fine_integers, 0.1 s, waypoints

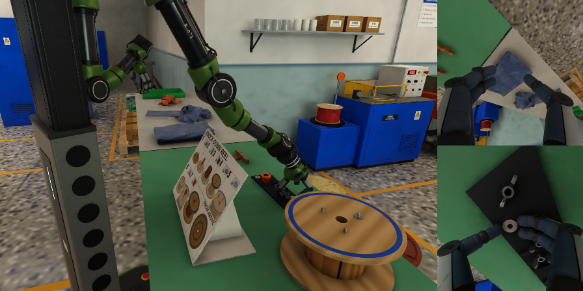R 555 -404 808, 2 -2 -100, -66 75 -3, 22, tips 0 -20 129, 12 19 131, -12 19 130. L 365 422 1156, 21 15 -97, -20 97 11, 46, tips 0 32 146, 12 -31 146, -12 -31 146. Base. Camera -299 -888 1385, 63 69 -36, 74 -67 1
55455,-40353,80793,-11047,29310,-452,2248,0,-2036,12900,1151,1911,13067,-1152,1932,13048,36527,42204,115625,-2755,29008,1926,4565,0,3187,14579,1152,-3088,14611,-1152,-3086,14610,0,0,0

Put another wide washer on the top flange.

55422,-40320,80717,-10876,29388,-496,2187,0,-1838,12953,1151,1688,13063,-1151,1689,13049,36520,42236,115614,-2756,29010,1921,4657,0,3185,14583,1151,-3104,14611,-1151,-3103,14610,-27,-40,-3
